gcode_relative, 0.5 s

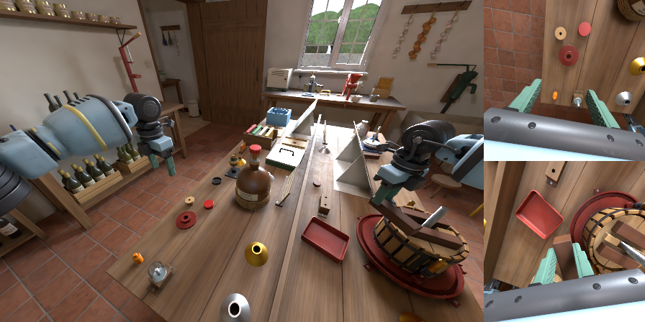R 507 -428 263, 0 1 -100, 28 -96 -1, 29. L 612 271 301, 0 1 -100, -50 -87 0, 76. Base. Camera 168 0 636, 83 0 -56, 0 -100 0

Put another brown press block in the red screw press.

T1 G91 G1 X29.1 Y-109.2 Z-2.1 A0.1 B0.0 C-34.8 S0.0
